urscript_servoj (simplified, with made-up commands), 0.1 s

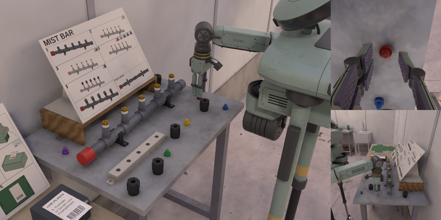R joints 93 103 -73 119 -70 97 -151, 569 -207 41, 0 0 -100, 0 -100 0, 38. Torso joints 577. Base. Camera -69 1019 798, 47 -71 -53, -83 -55 0
servoj([1.6256, 1.8001, -1.2813, 2.0731, -1.2280, 1.7012, -2.6386])
rq_move(173)
set_torso([0.577])
set_base([0.000, 0.000, 0.0000])

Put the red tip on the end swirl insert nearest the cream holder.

servoj([1.6286, 1.7739, -1.3178, 2.0970, -1.2673, 1.6760, -2.6319])
